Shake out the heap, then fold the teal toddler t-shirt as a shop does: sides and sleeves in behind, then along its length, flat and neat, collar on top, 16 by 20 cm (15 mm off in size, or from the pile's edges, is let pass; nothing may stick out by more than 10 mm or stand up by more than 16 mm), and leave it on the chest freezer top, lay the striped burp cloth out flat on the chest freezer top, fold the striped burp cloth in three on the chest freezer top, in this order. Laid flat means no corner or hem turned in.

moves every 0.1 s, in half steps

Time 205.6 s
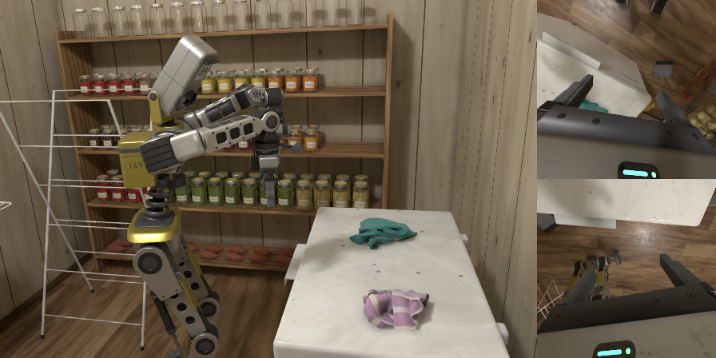C518 R497611550500600500509500400110e434568517 L502608644500600500491500600110e477560711

hold
B505500497
B518500490
B534499481
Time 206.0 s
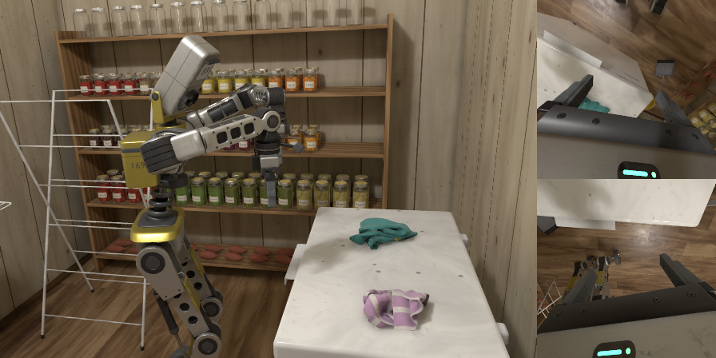C518 R499610549501600500507500400110e435568517 L506607643501600500493500600110e480560711

B546499474
B551499471
R499500499 B548499473
B537499479
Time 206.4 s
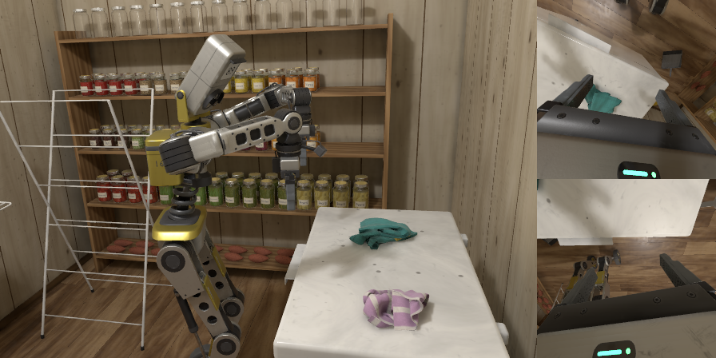C518 R513611542500600500499500400110e445568516 L527608635500600500501500600110e506560705

B521500488
R496498501
hold
R499498501 B499500500
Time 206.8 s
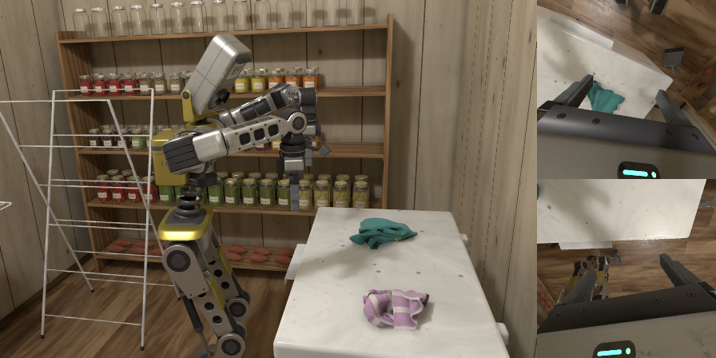C518 R514610541500600500498500400110e448568515 L530608634500600500502500600110e512560704

B502499498
B504499497
B505500497
B506501497
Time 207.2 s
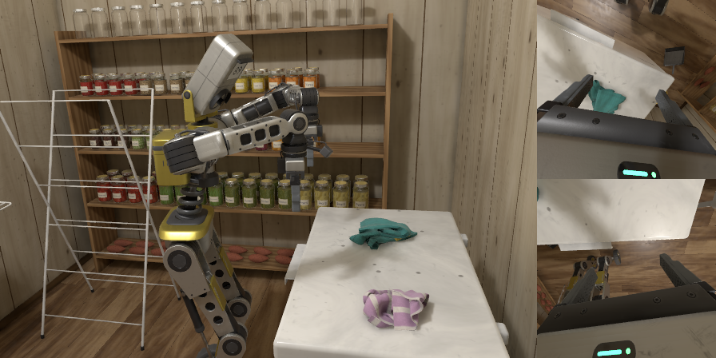C518 R515611540500600500497500400110e448568515 L531608633500600500503500600110e514560703

B507500497
B508500496
B508500496
B508500495
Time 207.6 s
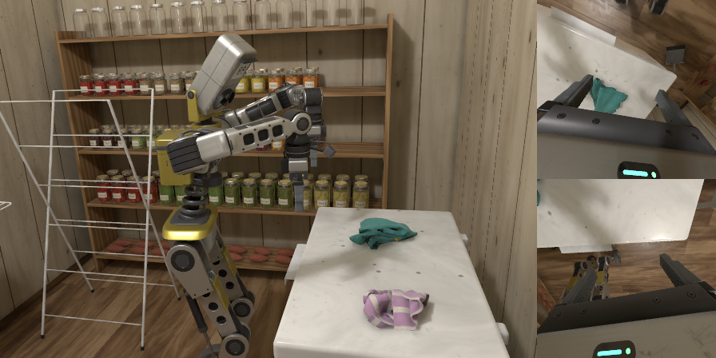C518 R517611539500600500496500400110e450568515 L535608632500600500504500600110e518560702

B509500495
B510500494
B510500494
B510500494
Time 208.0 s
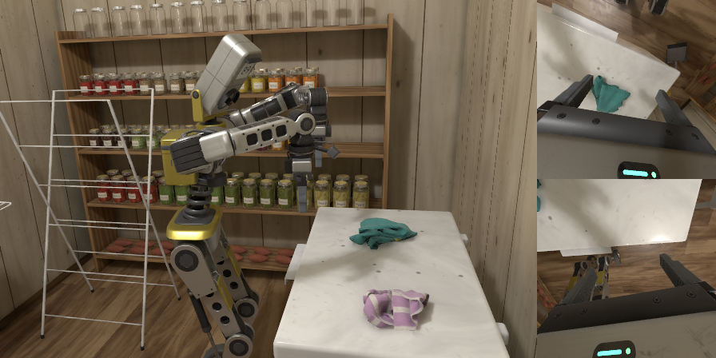C518 R520611537500600500494500400110e452568514 L539608630500600500506500600110e523560700

B511500494
B511500494
B511500494
B511500494
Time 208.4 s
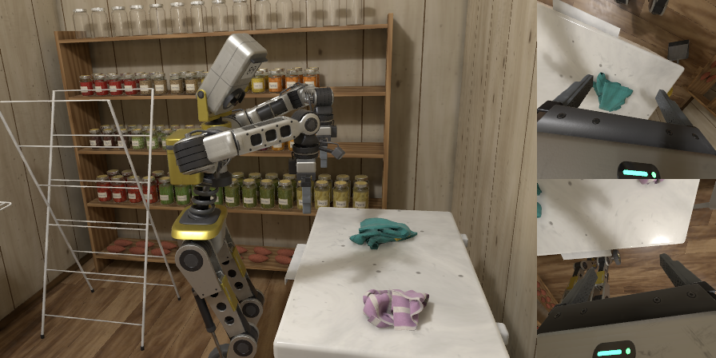C518 R522611536500600500492500400110e454568514 L543608628500600500508500600110e528560699

B511500494
B511500494
B510500494
B510500494
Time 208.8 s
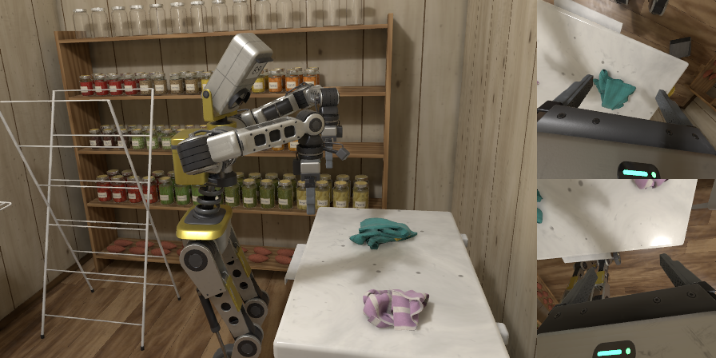C518 R525611534500600500491500400110e457568513 L547608626500600500509500600110e534560697

B510500494
B510500494
B509500495
B508500496
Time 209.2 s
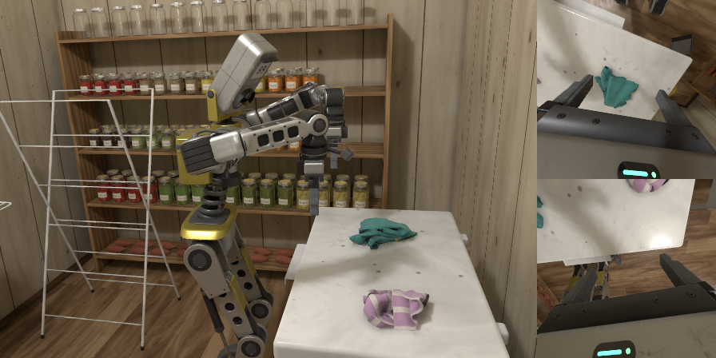C518 R527611532500600500489500401110e459568513 L551608624500600500511500599110e539560695

B507500496
B507500496
B506499496
B506499497
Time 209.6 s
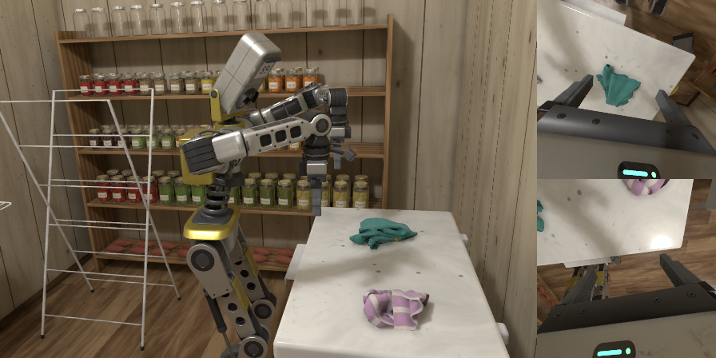C518 R529611531500600500488500401110e460568512 L554608622500600500512500599110e543560693

B505500497
B504501498
hold
B501500499
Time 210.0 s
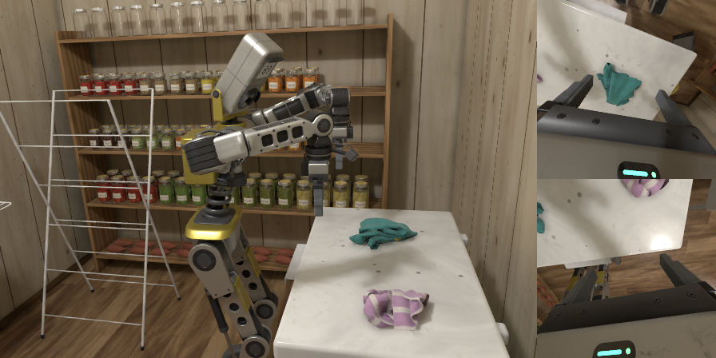C518 R530611531500600500487500401110e461568512 L555608622500600500513500599110e545560693

hold
hold
hold
hold
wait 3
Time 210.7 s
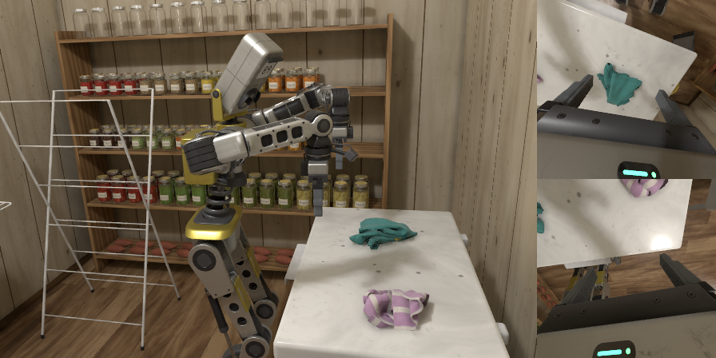C518 R529611530500600500487500401110e461568512 L555608621500600500513500599110e545560692

hold
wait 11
L499532490498502489492
L500564479497504479483
L499578474496504474500
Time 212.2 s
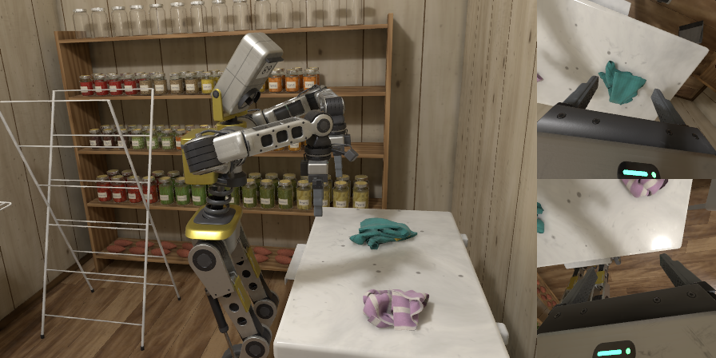C518 R529611530500600500487500401110e461568512 L555614619508600499514500599093e545562692

L499574472494504473492
L497574473494504473500
L499574474496504471492
L499574474496504471500
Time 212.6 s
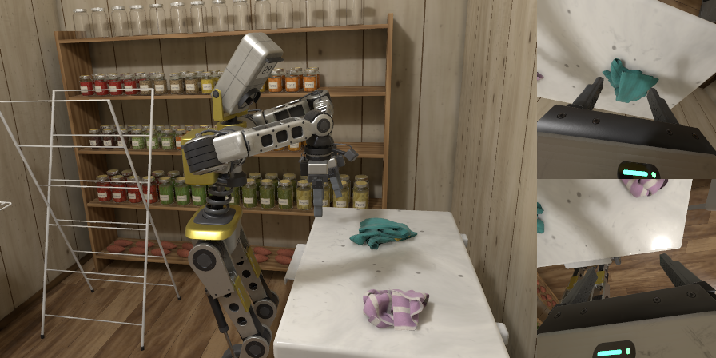C518 R529611530500600500487500401110e461568512 L555631614528596495517500599077e546566687

L500574473494504473491
L500572473496504474500
L497572473496504474492
L497572473494504473500
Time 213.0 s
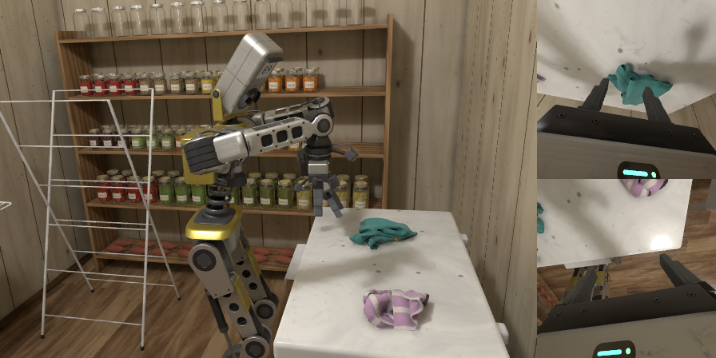C518 R529611530500600500487500401110e461568512 L554648607548587490520500598060e547572678

L497568476496504474500
L498542486497502484500
L502514496
hold
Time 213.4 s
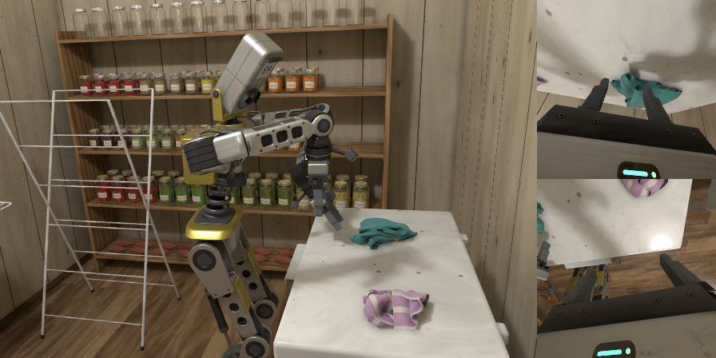C518 R529611530500600500487500401110e461568512 L554656605556582487522500598060e546577671

hold
L513518496500500500497
L527538494500500500495
L534548493
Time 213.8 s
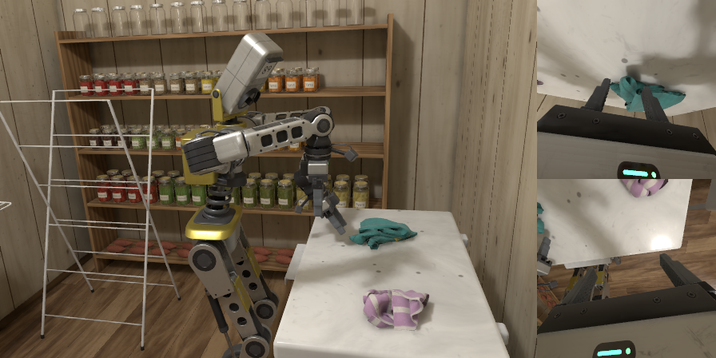C518 R529611530500600500487500401110e461568512 L558661604556582488521500598055e546580671

L534546493501500499497
L533546495
L531542496
L520526498
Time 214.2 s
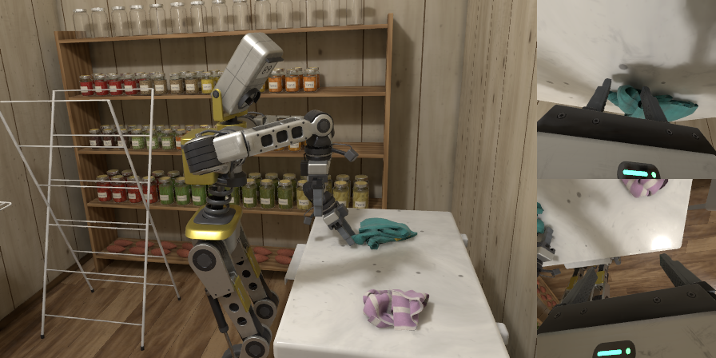C518 R529611530500600500487500401110e461568512 L564669603556582488521499598052e546586669

hold
hold
L500500500500500500483
L501500499
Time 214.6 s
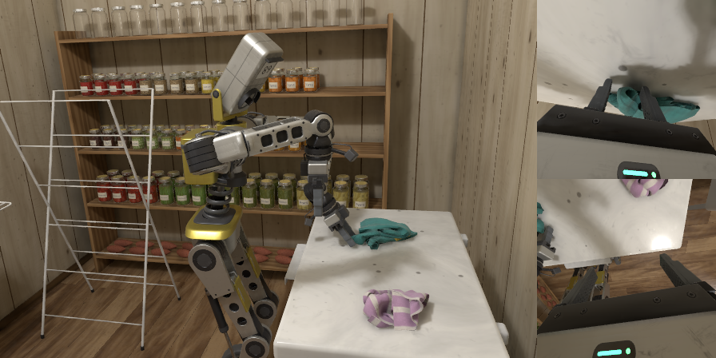C518 R529611530500600500487500401110e461568512 L565671603556582488521499598036e546587669

hold
hold
L499500501500500500482
hold
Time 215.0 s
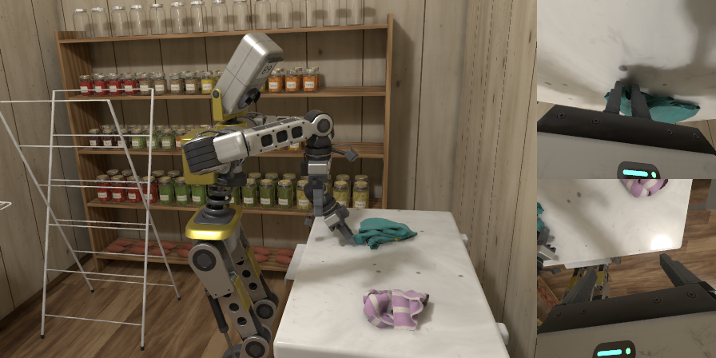C518 R529611530500600500487500401110e461568512 L565671603556582488521499598017e546587669

L500500500
hold
L500500500500500500491
L500500500500500500491
L500500500500500500495
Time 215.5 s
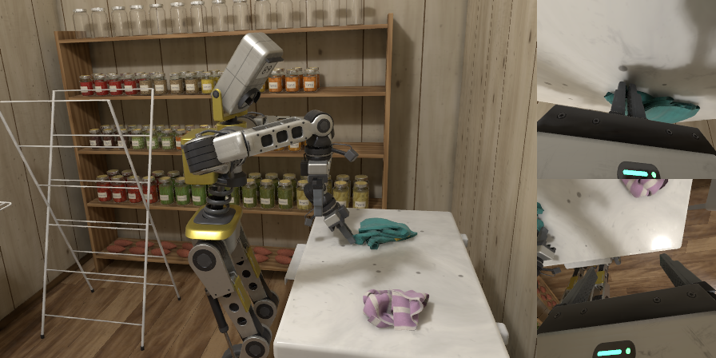C518 R529611530500600500487500401110e461568512 L565671603556582488521499598006e546587669

hold
hold
hold
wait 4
L504472504
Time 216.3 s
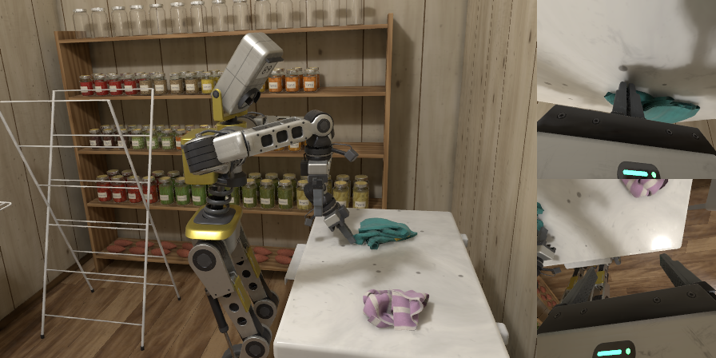C518 R529611530500600500487500401110e461568512 L565670603556582488521499598003e546587669

L510442508499500501500
L512428511
L512432513
L512432511
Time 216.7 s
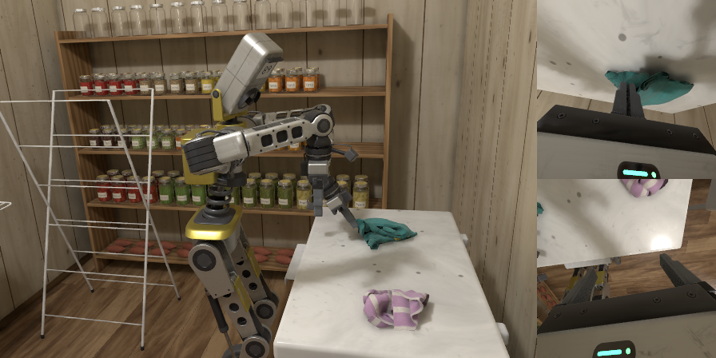C518 R529611530500600500487500401110e461568512 L567657605556582488521500598003e547578674

L512430511
L511424512499500499500
L511418515497500497500e493446531
L511414515499500496500
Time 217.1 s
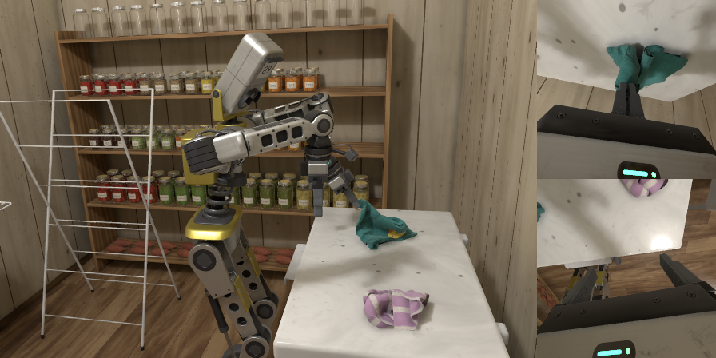C518 R529611530500600500487500401110e461568512 L570639608557581487522501598003e546568680

L512414513
L512414513500500497500
L511414515499500496500
L511414515499500496500
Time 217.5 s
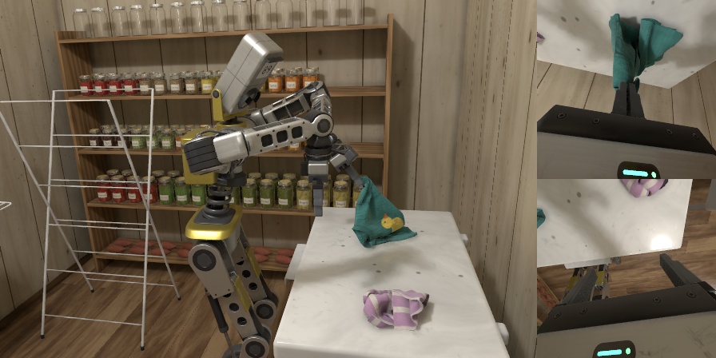C518 R529611530500600500487500401110e461568512 L572623610559580486522501598003e543558687

L511414515499500496500
L512414513
L512414513500500497500
L511414515499500496500
